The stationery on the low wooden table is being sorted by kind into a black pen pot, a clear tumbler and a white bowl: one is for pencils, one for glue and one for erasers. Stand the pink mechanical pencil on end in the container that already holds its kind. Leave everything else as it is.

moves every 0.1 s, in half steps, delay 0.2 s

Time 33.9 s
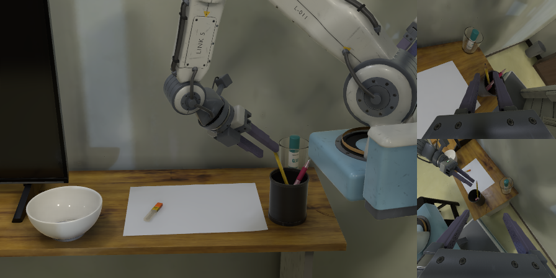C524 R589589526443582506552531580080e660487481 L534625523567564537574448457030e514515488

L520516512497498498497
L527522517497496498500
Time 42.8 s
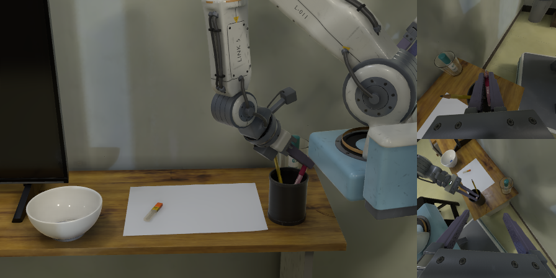C524 R589589526443582506552531580080e660487481 L554630518564563544555501417010e515515490

L498492485521504480500
L497496486520504482500
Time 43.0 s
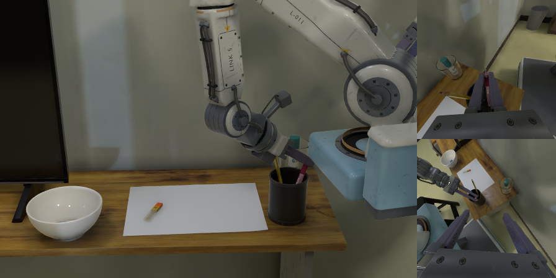C524 R589589526443582506552531580080e660487481 L554628517569555547555503416010e511519488

L497498486522506483500
L497500486522506483500
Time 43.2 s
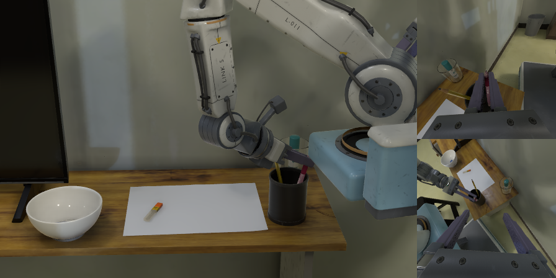C524 R589589526443582506552531580080e660487481 L554628516573548550554505416010e507523486

L497502486518504485500
L497502489513504489500
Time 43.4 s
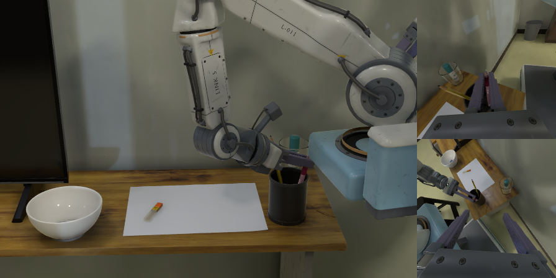C524 R589589526443582506552531580080e660487481 L554628514576541551553508415010e503527484

L499502495509502494500
L499500497507502497500
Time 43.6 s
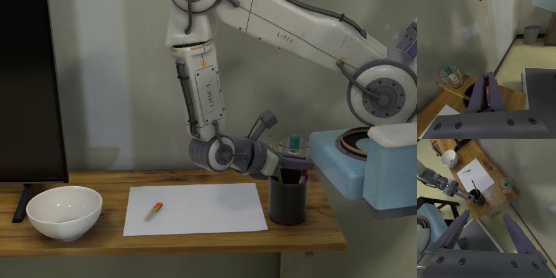C524 R589589526443582506552531580080e660487481 L553628513578534552552511415010e500532482

hold
hold
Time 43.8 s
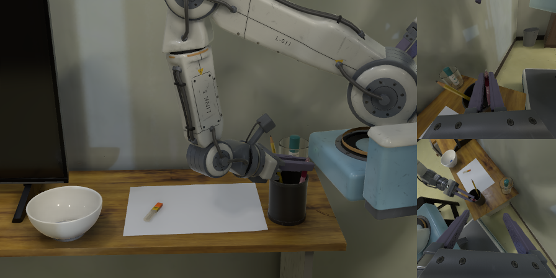C524 R589589526443582506552531580080e660487481 L553628513579531553552512415010e498534481

hold
L500500500500500500520
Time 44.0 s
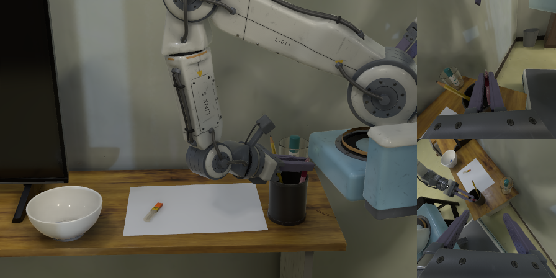C524 R589589526443582506552531580080e660487481 L553628513579531553552513415010e498535481

hold
hold
hold
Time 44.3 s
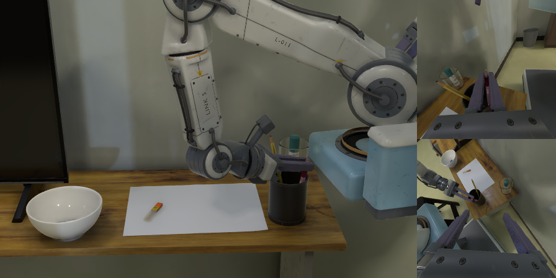C524 R589589526443582506552531580080e660487481 L553628513579531553552513415015e498535481

L494498494500500500520
L481490486
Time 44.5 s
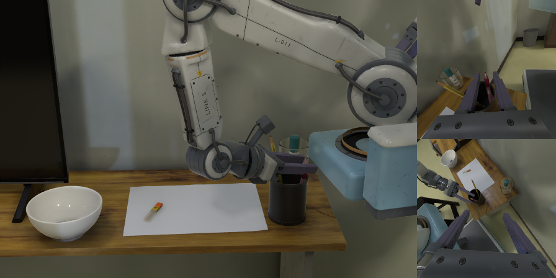C524 R589589526443582506552531580080e660487481 L553628513579530553552513415030e498535481

L461478472
L444462457
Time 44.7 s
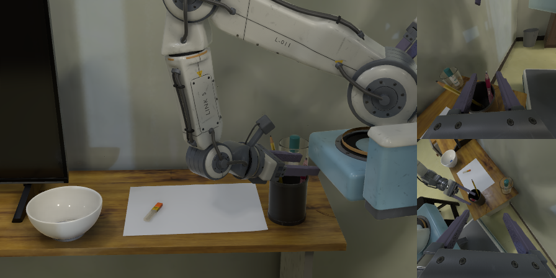C524 R589589526443582506552531580080e660487481 L553628512579530553552513415050e498535480

L437448445
L442440441
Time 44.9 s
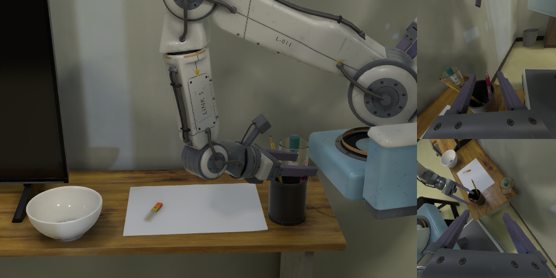C524 R589589526443582506552531580080e660487481 L550626510579530553552513415050e498533477

L452444448
L466454460
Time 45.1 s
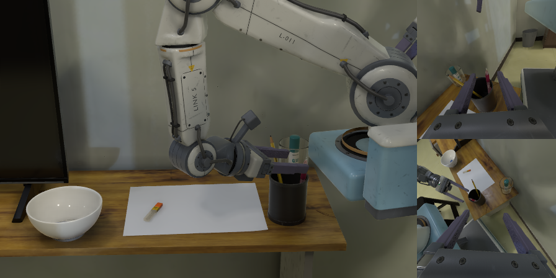C524 R589589526443582506552531580080e660487481 L544622506579531553552513415050e499529471

L480470476
L491484488
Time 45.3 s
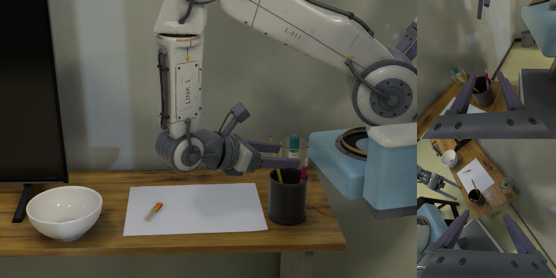C524 R589589526443582506552531580080e660487481 L540617501579531553552513415050e501525466

L498494496
hold
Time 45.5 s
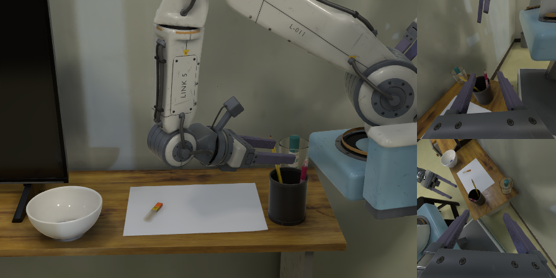C524 R589589526443582506552531580080e660487481 L538614498579531553552513415050e503522464

hold
hold
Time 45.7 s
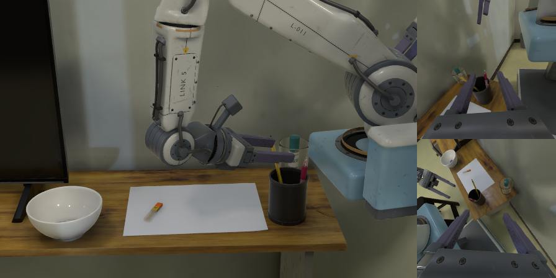C524 R589589526443582506552531580080e660487481 L537613497579531553552513415050e503522463

hold
hold
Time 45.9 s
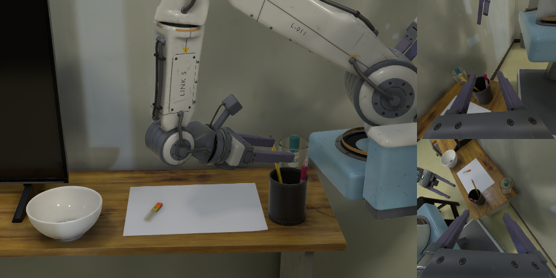C524 R589589526443582506552531580080e660487481 L537613498579531553552513415050e503522464

L500500500
hold
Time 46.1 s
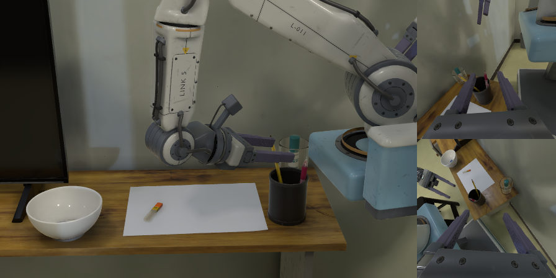C524 R589589526443582506552531580080e660487481 L537613498579530553552513415050e503522464

hold
hold
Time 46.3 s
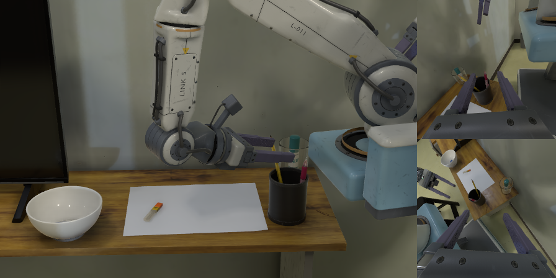C524 R589589526443582506552531580080e660487481 L537613498579530553552513415050e503522464

hold
hold
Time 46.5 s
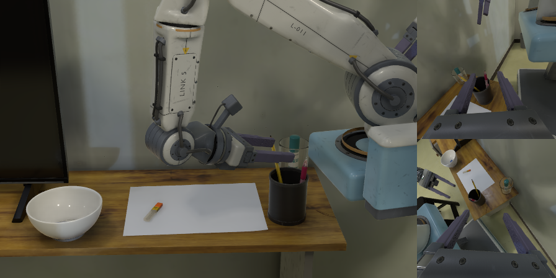C524 R589589526443582506552531580080e660487481 L537613498579530553552513415050e503522464

done
